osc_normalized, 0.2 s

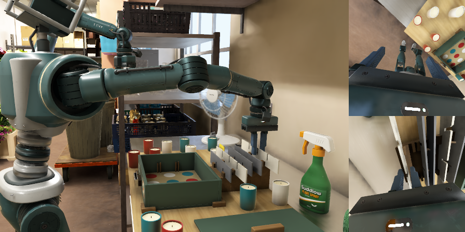R 594 -422 126, 0 0 -100, -89 46 0, 19. L 395 138 332, 0 0 -100, 0 -100 0, 110. Base. Camera -236 -1016 407, 61 78 -16, 79 -62 1

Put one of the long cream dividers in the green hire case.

[0.000, 0.000, 0.000, 0.000, 0.000, 0.000, 0.98, 0.000, 0.000, 0.000, 0.000, 0.000, 0.000, -1.00, 0.000, 0.000, 0.000]
